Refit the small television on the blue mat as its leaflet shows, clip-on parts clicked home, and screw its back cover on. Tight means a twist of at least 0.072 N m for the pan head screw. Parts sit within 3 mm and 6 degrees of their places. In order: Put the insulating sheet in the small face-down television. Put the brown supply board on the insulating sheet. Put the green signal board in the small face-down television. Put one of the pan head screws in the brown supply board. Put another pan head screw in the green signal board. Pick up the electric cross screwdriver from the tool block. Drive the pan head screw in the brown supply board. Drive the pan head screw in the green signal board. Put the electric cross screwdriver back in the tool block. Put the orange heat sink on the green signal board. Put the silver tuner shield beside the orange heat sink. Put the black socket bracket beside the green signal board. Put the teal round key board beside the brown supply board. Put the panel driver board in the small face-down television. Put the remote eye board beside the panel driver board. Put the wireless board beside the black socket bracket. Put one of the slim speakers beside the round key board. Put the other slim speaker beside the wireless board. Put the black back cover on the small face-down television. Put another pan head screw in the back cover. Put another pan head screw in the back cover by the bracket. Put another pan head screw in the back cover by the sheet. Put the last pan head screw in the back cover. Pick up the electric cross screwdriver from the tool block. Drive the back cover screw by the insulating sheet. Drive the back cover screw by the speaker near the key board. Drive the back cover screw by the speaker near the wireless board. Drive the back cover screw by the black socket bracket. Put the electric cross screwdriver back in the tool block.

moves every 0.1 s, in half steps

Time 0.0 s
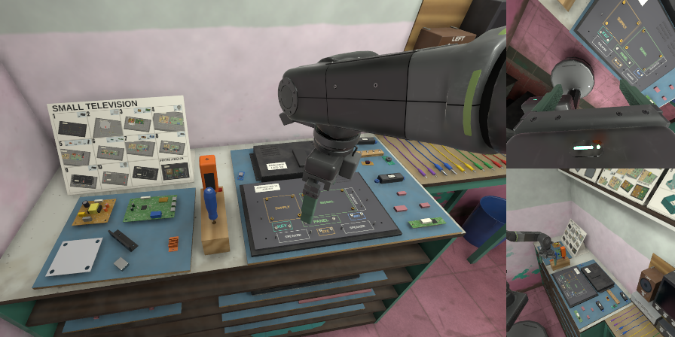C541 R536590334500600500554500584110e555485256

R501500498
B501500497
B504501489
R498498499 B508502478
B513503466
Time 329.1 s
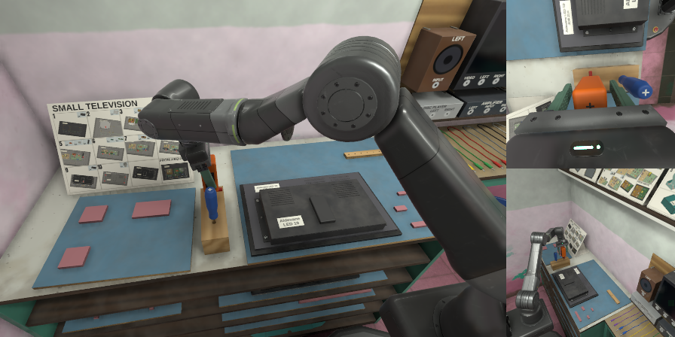C541 R475615377521598504519500402072e534529324

R503424497
R504408495
R519408486
R537424474
R560454455
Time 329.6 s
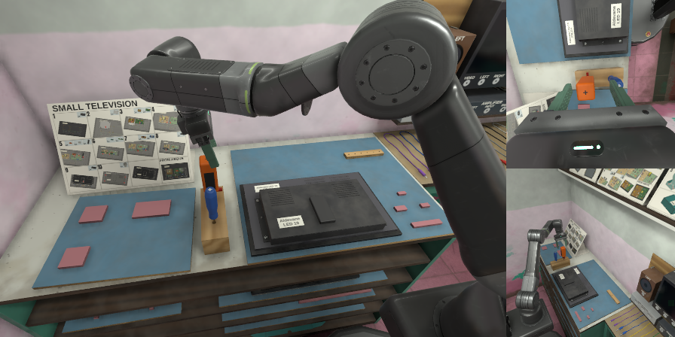C541 R480594374520598504519500402072e542519321

R576482442
R584496437
R581498440
R564498451
R544498466
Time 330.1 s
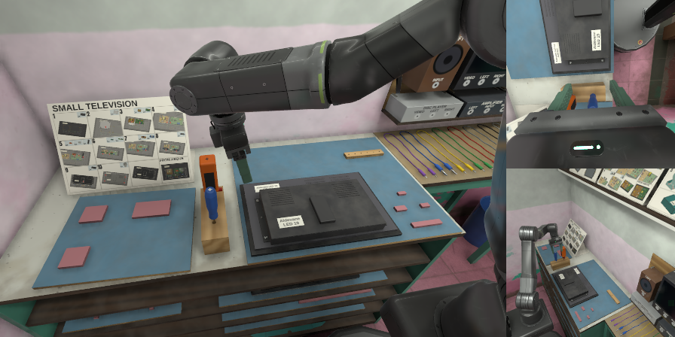C541 R500593359520598504519500402072e559502310

R524500484
hold
hold
hold
R503498499
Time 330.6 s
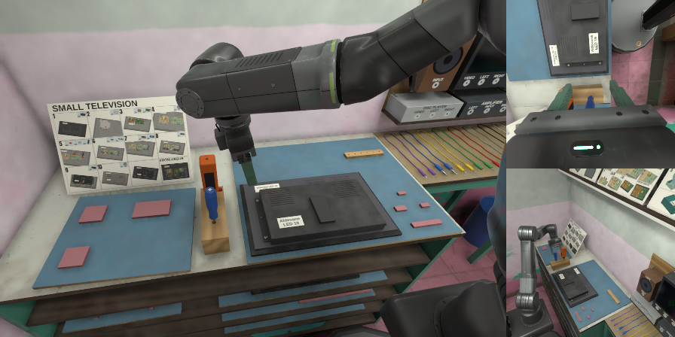C541 R501593358521598504519500402072e561500309

hold
hold
hold
hold
hold
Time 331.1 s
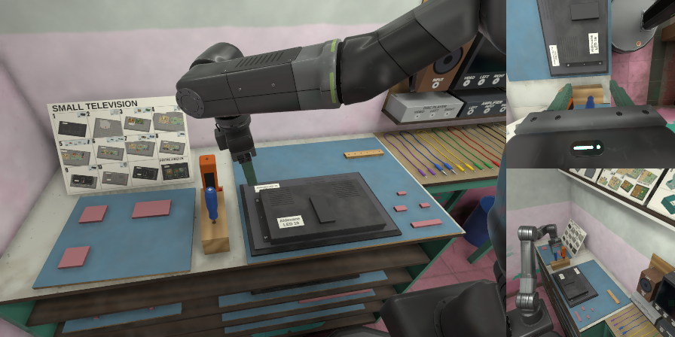C541 R501593358521598504519500402072e561500309

done
